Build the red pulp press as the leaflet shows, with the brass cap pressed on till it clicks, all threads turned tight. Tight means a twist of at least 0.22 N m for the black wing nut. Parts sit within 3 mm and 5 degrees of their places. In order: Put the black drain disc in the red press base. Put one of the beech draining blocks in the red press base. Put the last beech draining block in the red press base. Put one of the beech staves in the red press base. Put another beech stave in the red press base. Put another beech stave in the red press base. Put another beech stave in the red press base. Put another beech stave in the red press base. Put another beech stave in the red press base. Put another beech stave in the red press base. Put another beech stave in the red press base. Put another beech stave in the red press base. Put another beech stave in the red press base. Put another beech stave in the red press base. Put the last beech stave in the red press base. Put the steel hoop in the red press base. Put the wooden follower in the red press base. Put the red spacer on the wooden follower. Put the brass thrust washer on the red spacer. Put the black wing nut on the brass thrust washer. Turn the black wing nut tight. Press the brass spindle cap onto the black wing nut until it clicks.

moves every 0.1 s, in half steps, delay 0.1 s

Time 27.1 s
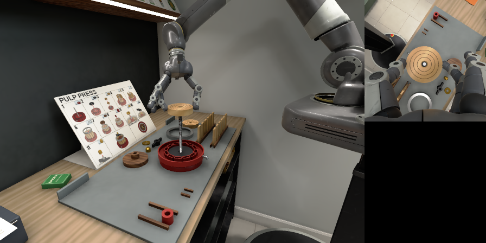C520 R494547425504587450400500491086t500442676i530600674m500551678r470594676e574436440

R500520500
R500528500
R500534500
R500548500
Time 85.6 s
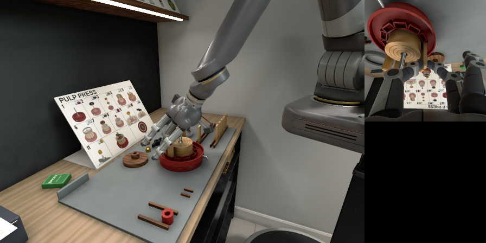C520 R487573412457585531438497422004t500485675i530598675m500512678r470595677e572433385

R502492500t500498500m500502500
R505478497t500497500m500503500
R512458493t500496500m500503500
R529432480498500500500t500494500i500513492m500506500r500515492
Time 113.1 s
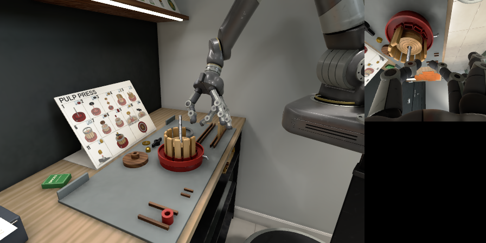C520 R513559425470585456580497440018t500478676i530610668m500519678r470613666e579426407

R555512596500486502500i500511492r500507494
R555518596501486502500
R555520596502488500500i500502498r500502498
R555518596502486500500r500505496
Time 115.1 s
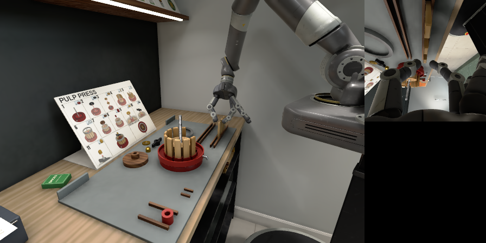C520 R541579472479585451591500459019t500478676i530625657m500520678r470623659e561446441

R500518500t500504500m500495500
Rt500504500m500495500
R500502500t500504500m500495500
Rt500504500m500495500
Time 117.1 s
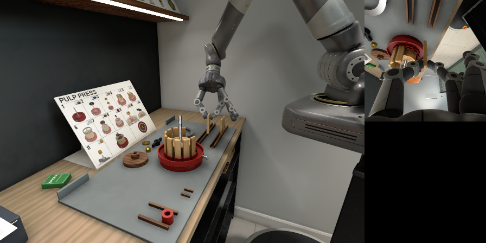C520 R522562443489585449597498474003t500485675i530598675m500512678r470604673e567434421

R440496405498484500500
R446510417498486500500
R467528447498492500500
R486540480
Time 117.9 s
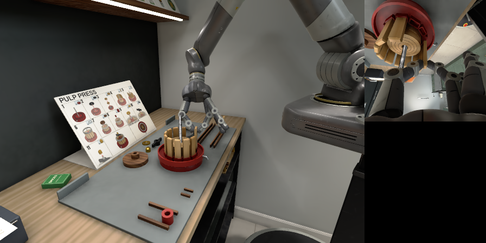C520 R509567422496585447599496486003t500485675i530598676m500512678r470604673e561437411

hold
hold
R500508500
R500516500
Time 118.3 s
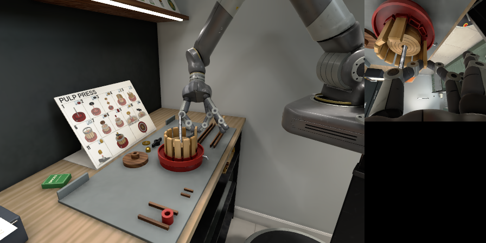C520 R509567422495585447599496486003t500485675i530598676m500512678r470605673e561437411

R498518500
R500518500
R500520500
R500520500
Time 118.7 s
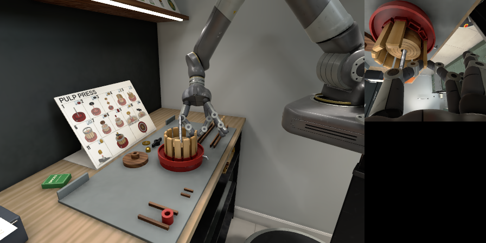C520 R509572422496585447599496486003t500485675i530598676m500512678r470605672e559439411

R500512500
hold
hold
hold
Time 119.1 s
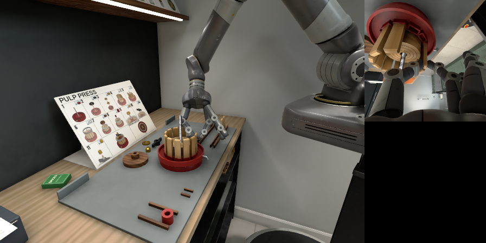C520 R509574422496585447599496486003t500485675i530598676m500512678r470605672e557441412

R500498500t500510496m500483493r500502498
R500494500t500503499m500494498r500501499
Rt500499500m500501500r500501500
R500494502t500498500m500502500
R501480504t500497500m500503500
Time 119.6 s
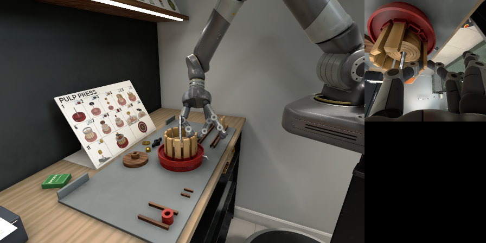C520 R509573422495585447599496486005t500484675i530598676m500513678r470602674e558440412

R501460513t500496500m500504500
R506438534t500493500i500513492m500506499r500510493
R513428559500502500500t500496500i500515491r500513491
R532448580500506500500t500497500i500516490m500503500r500513491e525484525
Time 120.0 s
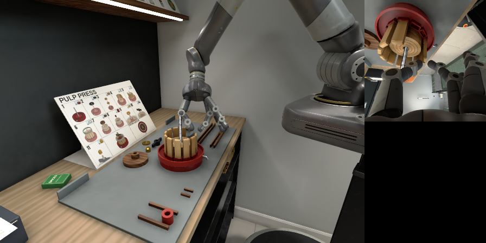C520 R510563428495585447599497485015t500479676i530603673m500518678r470608670e565435414

R550478592498510501500i500514490r500511491
R562502595498514501500i500512491r500507494
R567514596500516500500i500509492
R568516594502516500500i500506495r500505496
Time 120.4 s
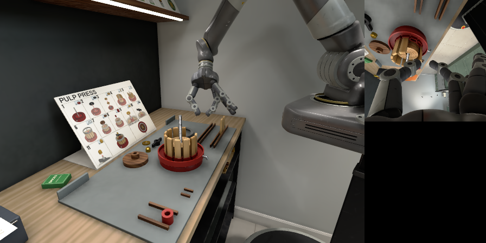C520 R519558445490584447598497478019t500478676i530619662m500520678r470618663e567434420

R566516594501514502500i500503497r500505496
R566518594501514502500i500505496r500505496
R566520592502516500500
R562530585502514500500
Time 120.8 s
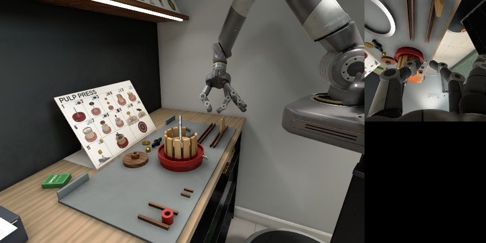C520 R534562466483585449594499467019t500478676i530622659m500520678r470623659e568436432

R552542574502512500500i500501499
R532548547500508500500
R514544518
R501526502
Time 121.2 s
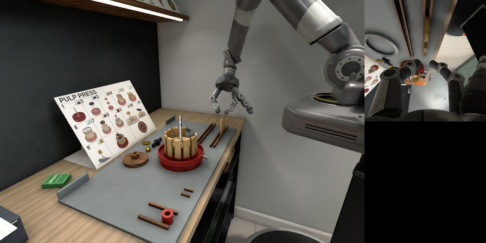C520 R545570482478584451591500459019t500478676i530625656m500520678r470625657e565443444

hold
R500500498
hold
hold
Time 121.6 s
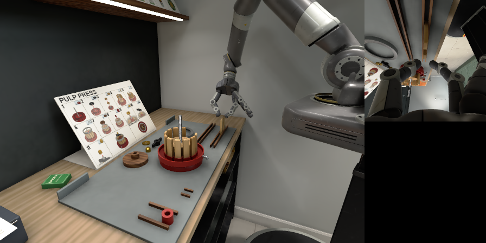C520 R546574482478585451591499459019t500478676i530625656m500520678r470625657e564445446

R498508500
R498518500
R500524500
R500526500t500503500m500496500
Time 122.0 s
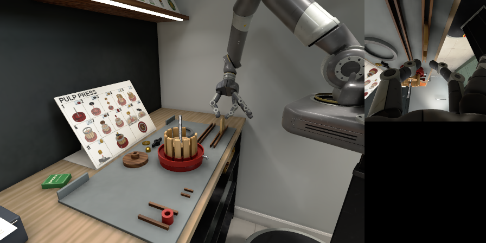C520 R545576482478585451591499459019t500478676i530625656m500520678r470625657e563446447

R500524500t500504500m500495500
R500520500m500495500
Rt500504500m500495500
Rt500504500m500495500
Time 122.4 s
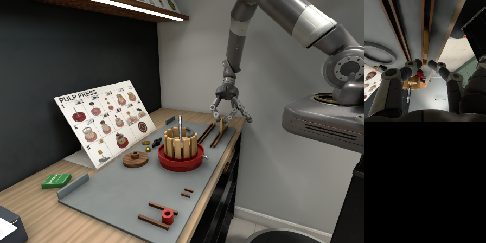C520 R545581482478585451591499459012t500481676i530625656m500516678r470625657e561450449

Rt500504500m500495500
R500500500t500504501m500494500
Rt500502499i500499501m500494497r500499501
Rt500507497i500495504m500487494r500495504
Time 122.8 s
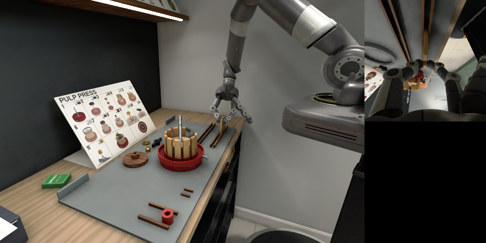C520 R545581482478585451591499459006t500483676i530625656m500513679r470625657e561450449

Rt500512494i500493506m500480489r500493506
Rt500513494i500493506m500479490r500493506
R500496500t500514494i500492506m500479490r500492506
R500480500i500492506r500492506
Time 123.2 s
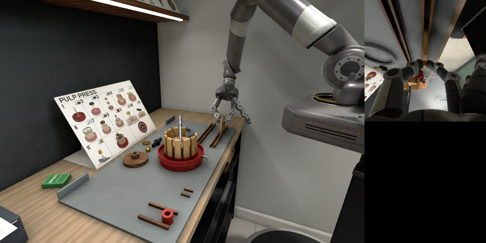C520 R545581482478585451591499459003t500484675i530619662m500511678r470619662e561450449

R499458498i500492506r500492506
R488438483500492500500i500492505r500492505
R472430462500484500500i500492505r500492505
R455446438500472500500i500492505
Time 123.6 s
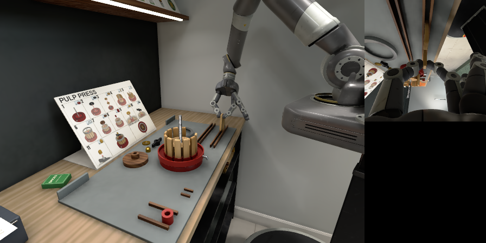C520 R544573480479585451592500461003t500484675i530610668m500511678r470610669e564444444

R441470420499464498500i500492505r500494504
R435484412499460498500
R435486412499460498500
R437484413499462498500r500499500e479502450
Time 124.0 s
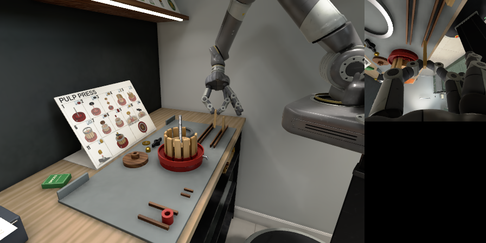C520 R532564464493585448599499485003t500484675i530601674m500511678r470602673e565439433

R437484411499460498500r500501499
R435486410500460498500
R437488413500462500500r500498501
R442500418498464500500
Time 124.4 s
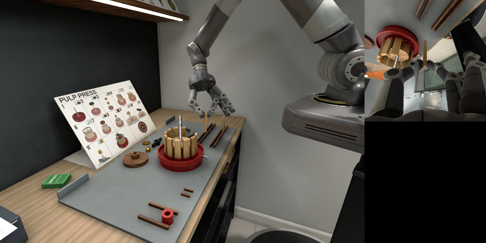C520 R519561445511585448599497515003t500484675i530599675m500511678r470602674e560439422

R449518430499470498500
R467534457500482500500
R488538483500492502500
R500522498
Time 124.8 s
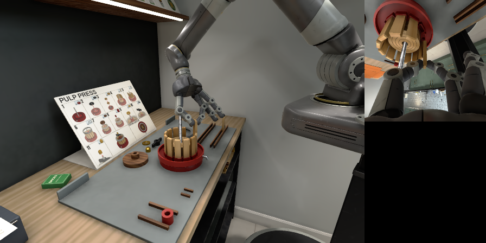C520 R508564430523585452593495537003t500484675i530599675m500511678r470599675e554444416

R500506502
R500500502500502500500
hold
hold
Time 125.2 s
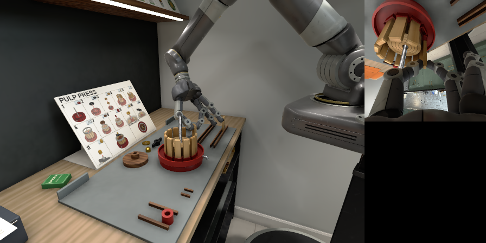C520 R508567429523585452593496537003t500484675i530599675m500511678r470599675e552446416

R502506500
R502514500
R500520500
R500520500
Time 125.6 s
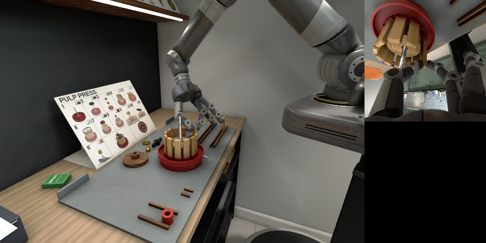C520 R508569430523585452593496537003t500484675i530599675m500511678r470599675e552447416

R500520500
R502518500
R500512502
hold
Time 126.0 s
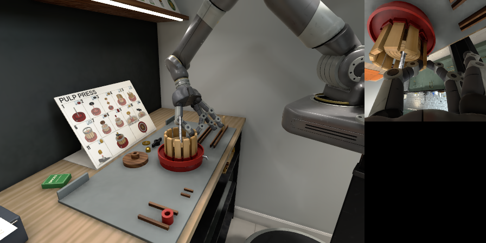C520 R508573430523585452593496537003t500484675i530599675m500511678r470599675e549449417

R500500500
hold
Rt500510496m500484493
R500496500t500504499m500495498
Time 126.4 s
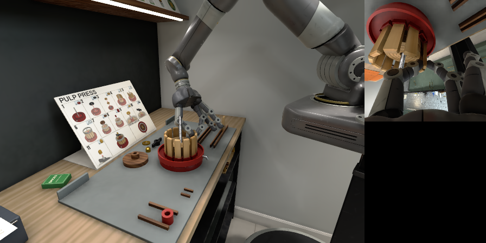C520 R508574430523585452593496537003t500484675i530599675m500511678r470599675e549449417

R500494500t500499500m500501500
Rt500498500m500502500
R502494500t500496500m500503500
R501478502t500496500m500503500
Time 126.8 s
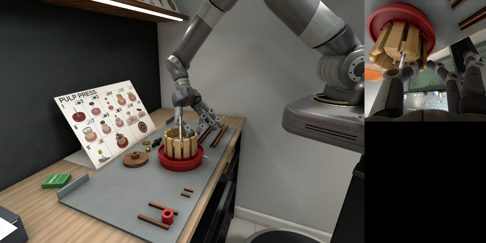C520 R508573430523585452593496537007t500483676i530599675m500514678r470599675e550449417

R506460508500502500500t500494500i500512492m500507500r500512493
R523452532500512502500t500496500i500518488r500519488
R544456564500524502500i500519487r500519487
R559474586498532501500i500515489m500502500r500514489
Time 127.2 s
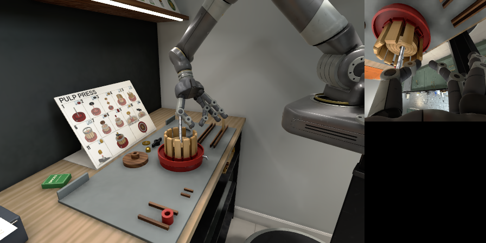C520 R513564437517585450596497528019t500477676i530614665m500520678r470616665e557442419

R565494596498536500500i500509493r500506495
R567504598500536500500i500506495r500508493
R567506596500536502500r500508493
R567504596500536502500r500505496
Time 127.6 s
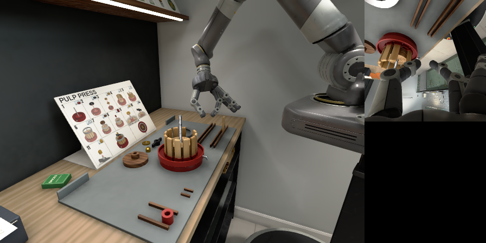C520 R525563456504585447600498504020t500477676i530623658m500520678r470621661e561440427

R569504599500536500500r500503497
R567504598502536500500
R566506594501536502500e511512550
R563518589501534502500e506520553
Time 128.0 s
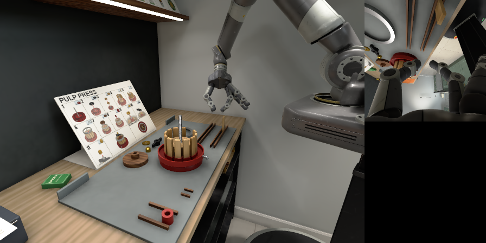C520 R540564477488585448597499476020t500477676i530624657m500521678r470624657e565441439

R555532579502530500500
R533542551502520500500
R514542520
R503528503500502498500
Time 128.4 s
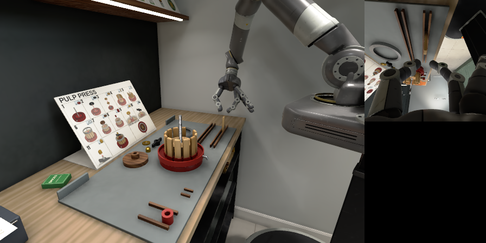C520 R550571491477584451591500458020t500477676i530624657m500521678r470625657e566446450

hold
hold
hold
R499508498
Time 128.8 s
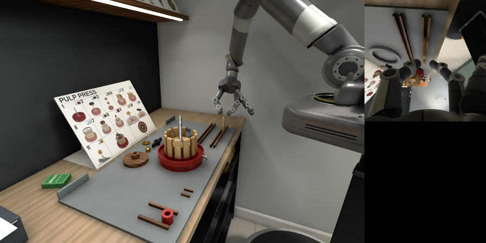C520 R550574492478585452591500458020t500477676i530624657m500521678r470625657e565449452

R499518498
R499524498
R498526500t500504500m500495500
R500524500t500505500
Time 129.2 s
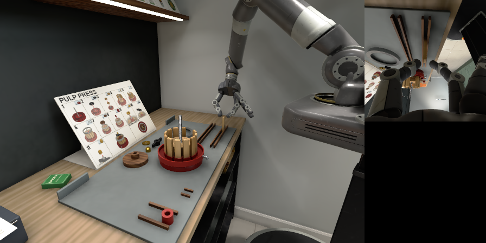C520 R550578491478585452591500458020t500477676i530624657m500520678r470625657e563450453

R502518500m500495500
R502510500t500505500m500494500
Rt500505500m500495500
Rm500494500
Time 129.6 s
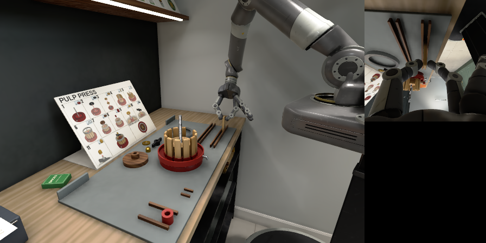C520 R550581491478585452591500458008t500483676i530624657m500514678r470625657e562453455

Rt500501500m500498499
R500500500t500505498i500498501m500490496r500497503
Rt500510495i500495505m500483491r500493506
Rt500514494i500493506m500478489
Rt500513494i500492506r500492506
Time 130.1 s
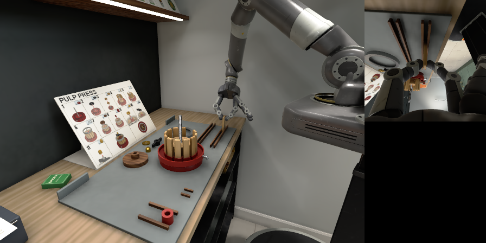C520 R550581491478585452591500458004t500484676i530622659m500512678r470623659e562453455

R500496500t500513494i500492506m500479490r500492506
R500474500i500492506r500492506
R497450495500496500500i500492505r500492505
R481430477500484500500i500492505r500492505
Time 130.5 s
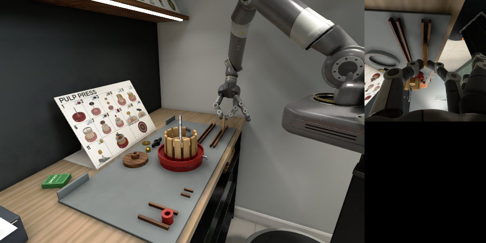C520 R550579491478585452591500458003t500485675i530613666m500511678r470613666e563451454

R459422455500468500500i500492505r500492505
R438434432500454500500i500492505r500492505
R425454416499442498500i500492504r500492505
R423464411499438498500
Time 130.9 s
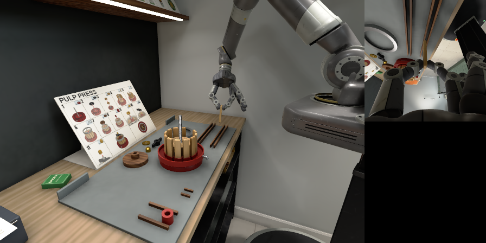C520 R540563480492585448599500484003t500485675i530602673m500511678r470603673e565442440

R421466409499438498500
R423466408499438498500i500496502r500499500
R423464408499438498500
R423464410499438498500
